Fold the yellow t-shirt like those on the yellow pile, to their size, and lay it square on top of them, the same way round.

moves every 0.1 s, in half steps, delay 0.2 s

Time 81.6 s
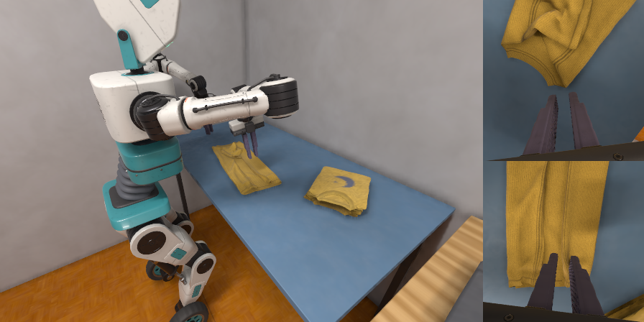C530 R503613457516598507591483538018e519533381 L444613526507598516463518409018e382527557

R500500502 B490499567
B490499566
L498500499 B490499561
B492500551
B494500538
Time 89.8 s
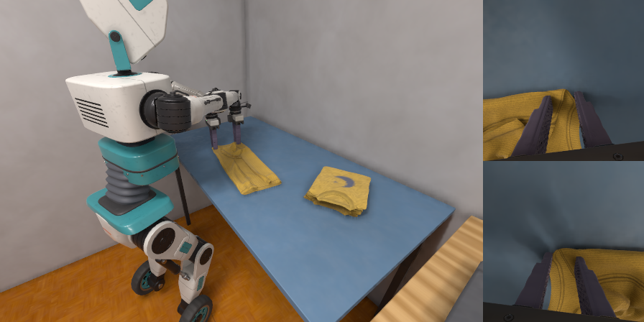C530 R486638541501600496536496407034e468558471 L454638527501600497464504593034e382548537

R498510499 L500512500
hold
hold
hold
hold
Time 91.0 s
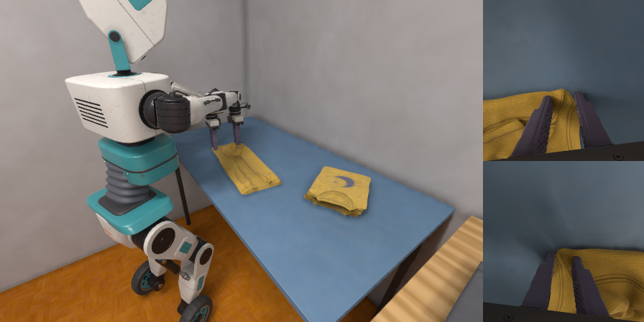C530 R486638540502600496536496407018e469559471 L454638527501600496464505593025e382549537

hold
R500510500500500500495 L497510505502500501492
hold
R500510500500500500497 L497512505500500500497
hold
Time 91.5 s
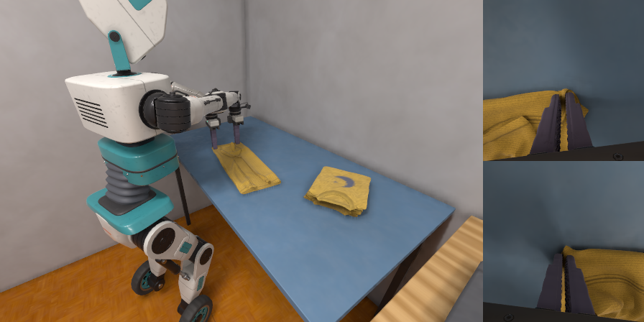C530 R486638540502600496536496407006e469559471 L454638527502600496465504593009e382549537

L496512503501500503497
R499508502
R499508502499500502497
hold
R499510502
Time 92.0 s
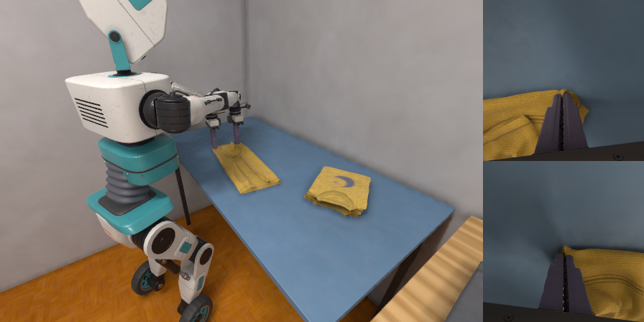C530 R486638540502600496536496407003e470558471 L454638527501600496465504593002e382549537

hold
L496510503
hold
L498512504
R499508502
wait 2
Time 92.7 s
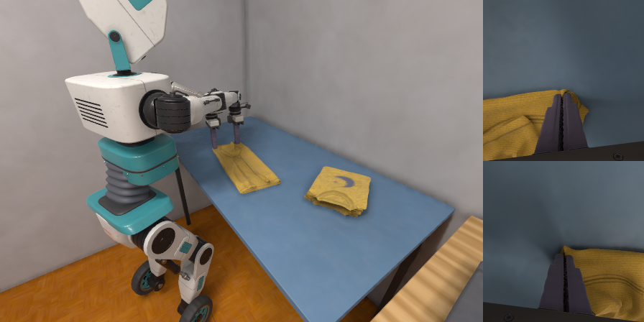C530 R486638540502600496536496407003e468559471 L454638527501600496465504593002e382549537

hold
hold
R499510502
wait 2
R503504499502500501500e544492490 L498506499502498501500
R504496493e579482477 L500498496
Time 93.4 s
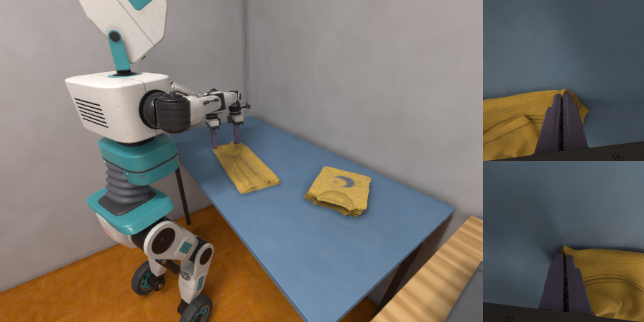C530 R486638540502600496536496407003e467559471 L454638527501600496465504593002e382549537

R508484486503500499500 L504486489502498501500
R509474480504500497500 L506474481503500499500
R509464475506500497500 L509464475504500500500
R510460474507500495500 L510462474504500500500
R511458472506500494500 L513460473504500500500
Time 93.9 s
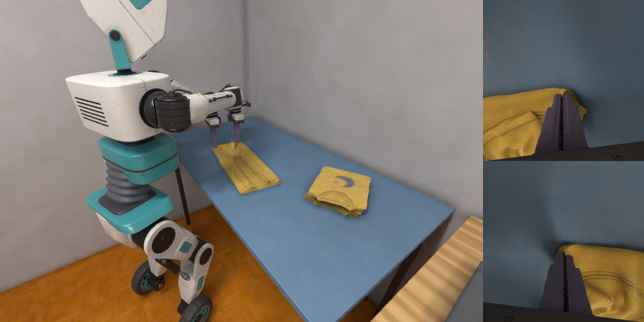C530 R488633537505600500536498407002e489552463 L456633523501600499464502593002e384545537

R512460470505500496500 L513460473504500502500
R512462470505500496500 L511460472504498502500
R511462472505500496500 L511462472504500500500
R511462472506500497500 L510464474504500500500
R511464472506500497500 L511464472504500502500
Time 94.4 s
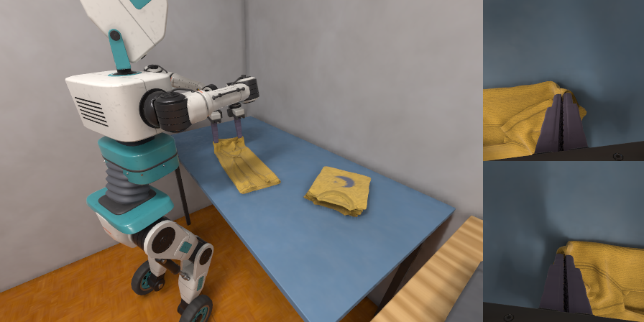C530 R491622529510599506536502407002e502542453 L459622516501600503463498593002e388538534

R513466473 L513464473504500502500
R513466473502500501500 L513466473504500500500
R511468472503500504500 L511468472504500500500
R511468472504500502500 L511468472504500500500
R511468472504500502500 L511468472
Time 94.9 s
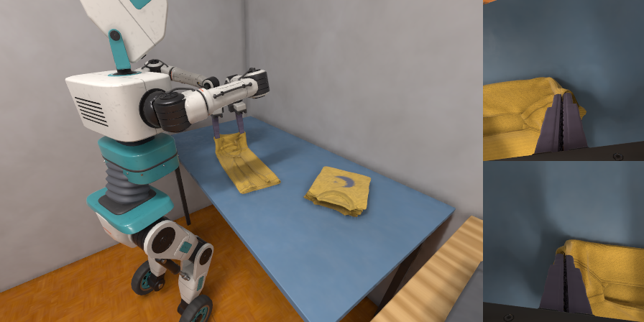C530 R494612521510599511536506407002e510536443 L462613508500600507463494593002e393532530

R511468472504500502500 L511470472504500502500
R513472473 L513472473504500500500
R512474474502500501500 L510474474504500500500
R508476477504500502500 L508476477
R507480479504500502500 L509480480502500501500
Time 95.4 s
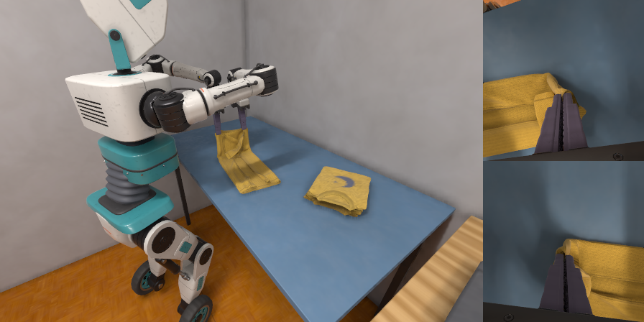C530 R497604514509599514536510407002e515533433 L465605500500599511463490593002e397527525

R506484485 L509486484504500502500
R506490489 L504490489
R503496495500500500500
hold
hold
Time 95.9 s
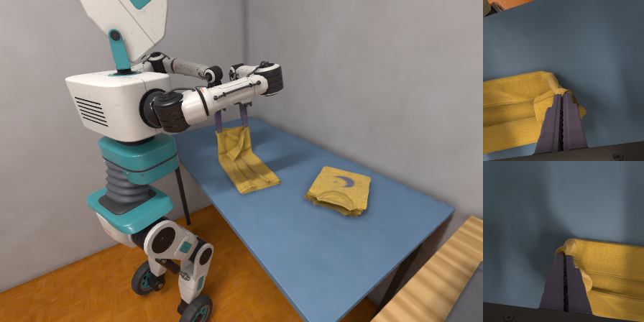C530 R499600510508598516536512408002e517531428 L466601497499599513463488592002e400525522

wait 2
L500500500
R499500502 B500500499
B500500498
R499500502 L499500502500498500500 B500500496
R496500503500498500500 L496500503 B500500494
R494500506 L495500504 B500500492
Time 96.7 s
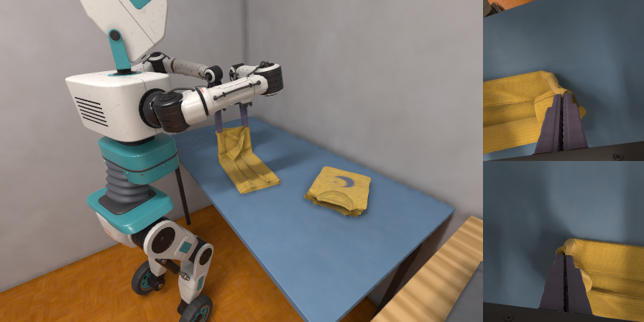C530 R499600510508598515536512407002e517531428 L467601496500599512464488592002e401525522

R493500510500498500500 L494500506500498500500 B500500491
R492500511500498500500 L493500510500496500500 B500500489
R489500512500496500500 L490500511500496500500 B500500487
R487500516500496500500 L488500510500496500500 B500500486
R487500518502496501500 L488500512500496500500 B500500485
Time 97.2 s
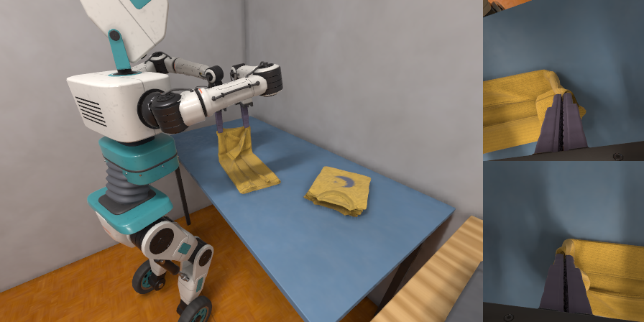C530 R500601508509598515535511407002e516531426 L468601495500599512465489593002e403525523

R483500521502494501500 L486500515500494500500 B500500483
R483500523501494498500 L484500515502494501500 B500500481
R480500524501494498500 L484500517502494501500 B500500480
R478500525500492500500 L481500518500492500500e482490512 B500500480
R477500529500492500500 L481500520500492500500 B500500479
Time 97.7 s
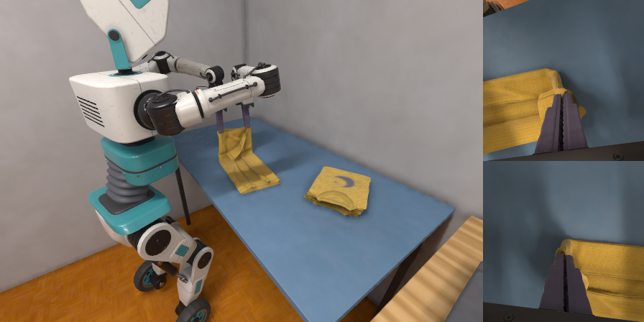C530 R501601506509598515533511406002e514532423 L469601494500599513466488593002e406524526

R476500529500492500500 L479500522500492500500 B500500478
R475500531502492501500 L479500522500492500500 B500500477
R474500531502492501500 L479500522500492500500 B500500477
R474500533500492500500 L477500524499492502500 B500500476
R475500534500492500500 L476500524499492502500 B500500476
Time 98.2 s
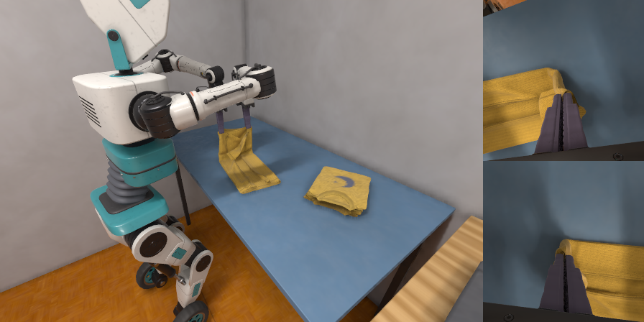C530 R502601505509598515532512406002e510532421 L470601494501599513467488594002e409523529

R473500536500490500500 L476500524500490500500 B500500476
R471500536500490500500 L477500525502490501500 B500500476
R470498536500492500500 L475500525502490500500 B500500476
R473498535502492499500 L476500525500490500500 B500500476
R474500535502490498500 L476500524500492500500 B500500476
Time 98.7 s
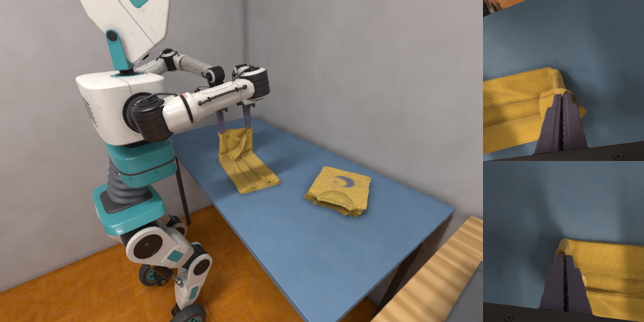C530 R502601505509599514532511406002e505533421 L470601493501599513467488594002e413523533

R473500535500490500500 L477500524500492502500 B500500477
R471500535500490500500 L477500524500490502500 B500500478
R472500534500492500500 L476500524500490500500 B500500479
R475500533502492500500 L476500523500492500500 B500500480
R476500531502492500500 L479500522500492500500 B500500481
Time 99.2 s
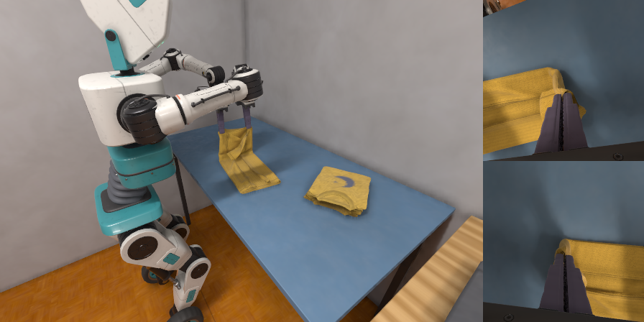C530 R502601505509599515532511406002e499534420 L470601493501599513467488594002e416523536

R477500530500492500500 L479500522500492502500 B500500481
R477500530500492500500 L482500520500492502500 B500500483
R480500528500492500500 L482500519500492500500e481492510 B500500484
R480500527500494498500 L483500519502494500500 B500500486
R483500523502494498500 L483500517500494500500 B500500487
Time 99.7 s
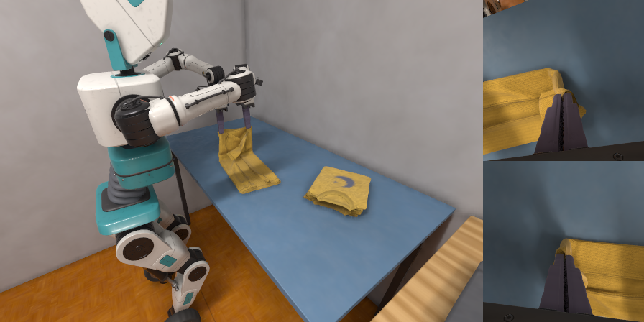C530 R502601506508599515533511406002e494535421 L469601494500599512466488593002e418522539

R483500521502494500500 L485500515500494500500 B500500489
R485500519500496500500 L487500514500496500500 B500500491
R485500518500496500500 L488500512500496500500 B500500493
R490500514500496500500 L490500510500496500500 B500500494
R492500512 L492500508500496500500 B500500496
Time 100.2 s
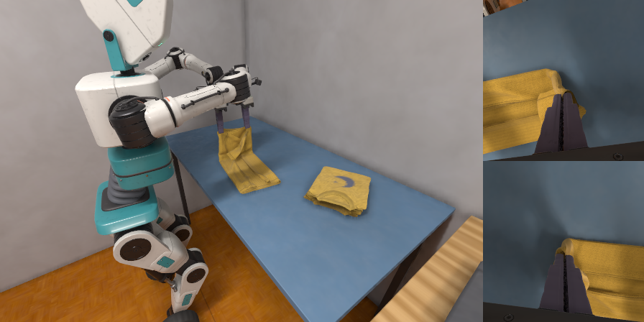C530 R501601507509598515534512407002e490535422 L468601495501599512466489593002e418522541

R494500510500498500500 L494500506 B500500498
R494500508 L496500506500498502500
R496500506 L496500504
R498500502 L498500502
R498500502500498500500
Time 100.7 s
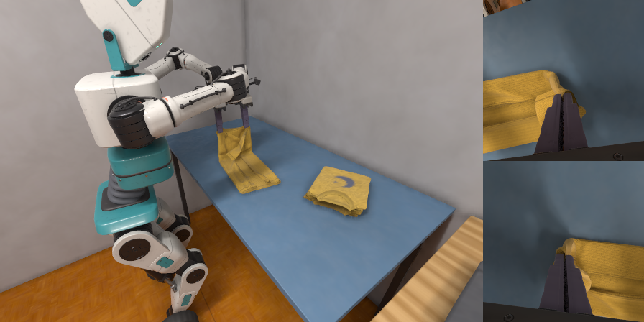C530 R499601509508598515535511407002e488535424 L467601496500599512464488593002e417522542

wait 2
L500500500
hold
R498498500 L498498500
R494490504500498500500 L496488500500498500500
R492482504502496500500 L496478498502496500500
R498478494 L500478490
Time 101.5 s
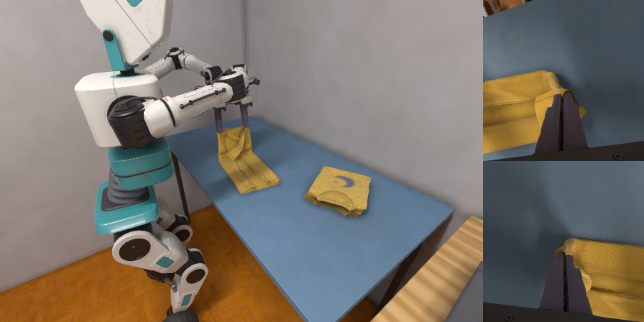C530 R499600509508598515536511407002e488535424 L467601496500599512464488593002e417522543

R506480480504500500500 L506480480504500500500
R510480474504500502500 L510480474504500500500
R512478472504500502500 L512478472504500500500
R512478472504500502500 L512478472504500500500
R512480470504500502500 L510480470506500500500
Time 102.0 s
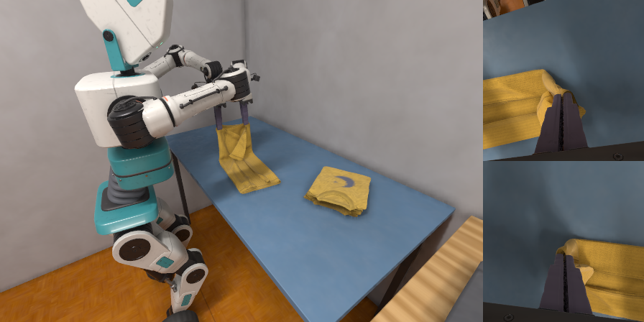C530 R500595505508598518537514408002e492532417 L468595492500599515463486592002e421518538

R512482470504500502500 L512482470
R512484470504500502500 L512484470504500502500
R512488470 L512490470504500502500
R512494470502500502500 L512494470506500500500
R512500470504500502500 L512498472
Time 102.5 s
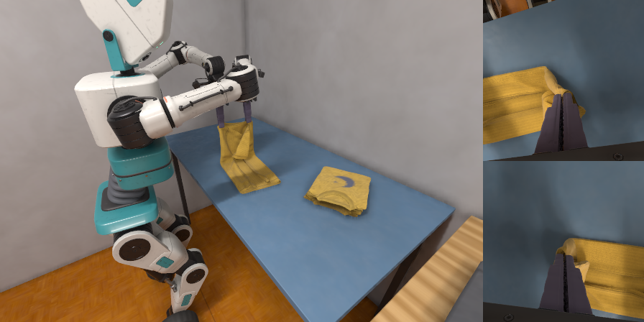C530 R503590497506597522537519409002e498530407 L471590484499598519463482591002e428515529

R512504470504500502500 L512502470504500500500
R512508470504498502500 L512508470504500500500e524494464
R512512472504498504500 L512512470506500500500
R512514470504500502500 L512514472
R512516470504500502500 L510516472504500500500
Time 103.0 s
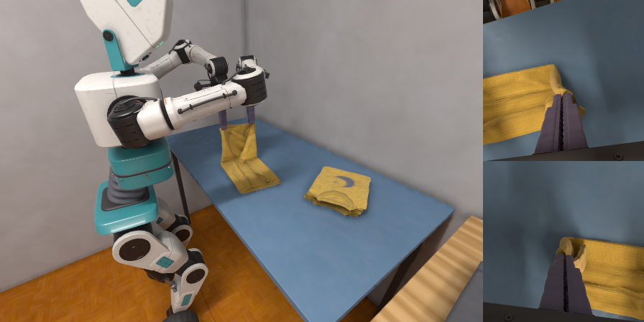C530 R507591489504596526537523410002e503532396 L475591475498597524463477590002e435513520

R510516472504500502500 L512516472504500500500
R510516472504500502500 L512516472504502500500
R510516474 L510516474504502500500
R508514480502500502500 L508514478504500500500
R506512486 L504512484
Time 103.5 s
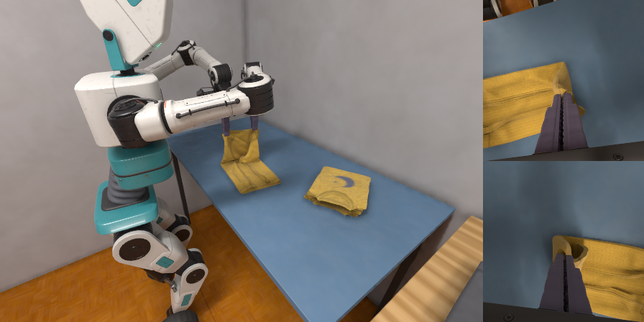C530 R509595481503595530537526411002e506535386 L478595468498596528464474589002e441516511

R504508490 L504508492
L502504496
hold
R500500500502500500500
hold
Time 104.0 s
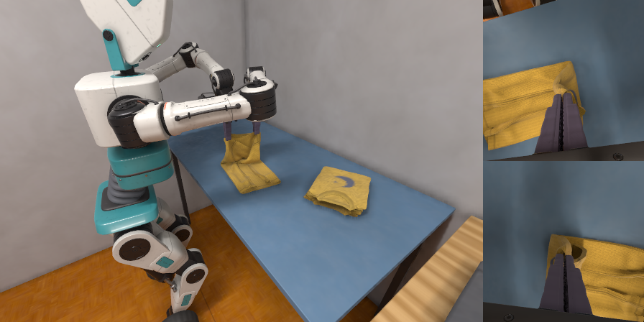C530 R511597479502595530537527411002e506536383 L479597465498596529463472589002e442517508

hold
hold
R500500502 L500498502
R498500504 L498498504 B500500497
R498500504 L498500504 B500500495
R498500504500498500500 L498500504500498500500 B500500492
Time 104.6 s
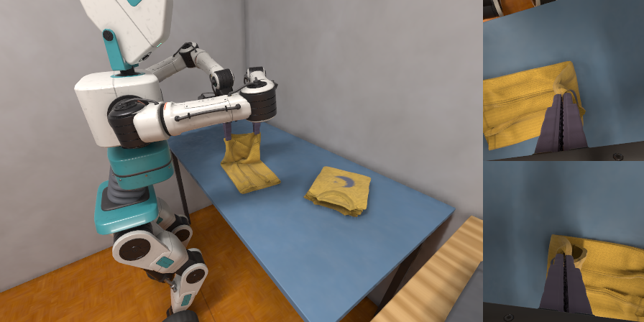C530 R511597479502595531537528411002e506537383 L479597465498596529463472589002e442517508

R496500508 L498500506 B500500490
R494500512500498500500 L496500508502496500500 B500500488
R494500516500496500500 L494500510502496500500 B500500487
R490500520500494500500 L492500514500496500500 B500500484
R489500522500494500500 L492500516500494500500 B500500482
